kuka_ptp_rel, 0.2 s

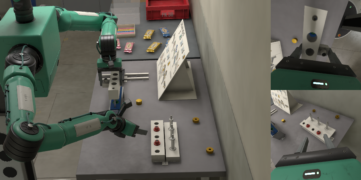R joints 75 78 -104 130 42 -20 -149, 494 -238 159, 56 57 -60, 72 -70 0, 56. L joints 61 47 -77 138 -110 99 -3, 360 162 148, -1 0 -100, -100 1 1, 83. Torso joints 705. Base. Camera 558 -1699 1195, -4 86 -51, 100 2 -5

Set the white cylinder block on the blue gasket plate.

L: PTP_REL {A1 -2.21, A2 0.14, A3 -1.79, A4 -1.09, A5 -3.62, A6 -1.70, A7 -1.00}
L: GRIP(72.7)
